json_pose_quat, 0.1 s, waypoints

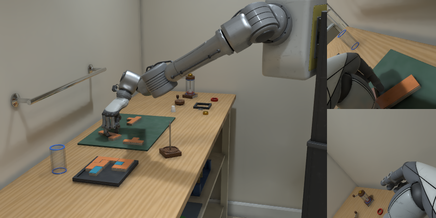R 293 -485 402, 70 55 -47, 57 -82 -10, 104, tips 9 -10 133, 25 112 135, 7 113 135, -11 113 131. L 699 291 29, 0 2 -100, 2 -100 -2, 20, tips 14 -26 134, 16 -77 135, 7 -47 80, -11 -44 71. Base. Camera -468 1495 600, 57 -77 -27, -81 -59 -1
{"right": {"position": [0.293, -0.485, 0.402], "rotation": [0.196, -0.825, -0.232, -0.477], "gripper": 0.104, "thumb": [0.009, -0.010, 0.133], "index": [0.025, 0.112, 0.135], "middle": [0.007, 0.113, 0.135], "ring": [-0.011, 0.113, 0.131]}, "left": {"position": [0.699, 0.291, 0.029], "rotation": [0.011, -1.000, -0.010, 0.002], "gripper": 0.020, "thumb": [0.014, -0.026, 0.134], "index": [0.016, -0.077, 0.135], "middle": [0.007, -0.047, 0.080], "ring": [-0.011, -0.044, 0.071]}, "base": [0.000, 0.000, 0.000]}

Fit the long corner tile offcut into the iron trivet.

{"right": {"position": [0.293, -0.484, 0.403], "rotation": [0.196, -0.824, -0.232, -0.478]}, "left": {"position": [0.699, 0.291, 0.024], "rotation": [0.012, -1.000, -0.009, 0.003], "gripper": 0.011, "thumb": [0.016, -0.032, 0.134], "index": [0.016, -0.070, 0.135], "ring": [-0.011, -0.044, 0.070]}, "base": [0.000, -0.001, -0.001]}
